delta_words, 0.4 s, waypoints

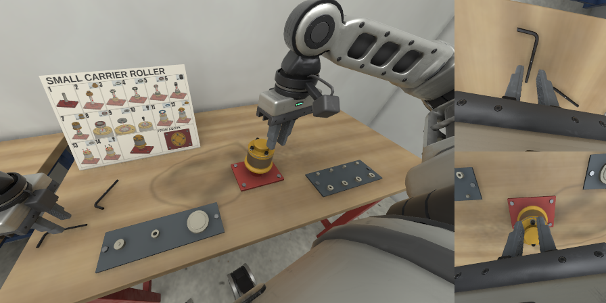R 118 235 274, 0 100 0, -89 0 -45, 22. L -404 378 142, -1 100 0, -21 0 98, 22. Base. Camera 417, 0 70 71, 100 0 0

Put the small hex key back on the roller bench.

R right 0 L right 1 up 73 tipaway 0 B500500500
